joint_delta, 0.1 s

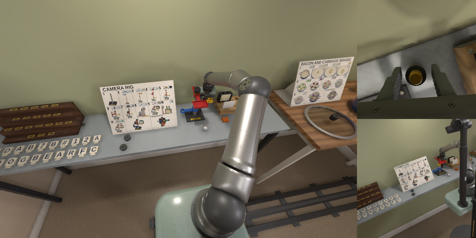R joints 36 59 38 74 -46 46 26, 711 -182 59, 25 -7 -97, -25 -97 1, 47. Torso joints 532. Base. Camera 9 137 720, 64 -11 -76, -17 -99 0

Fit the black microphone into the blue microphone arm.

R500499500500500501500460
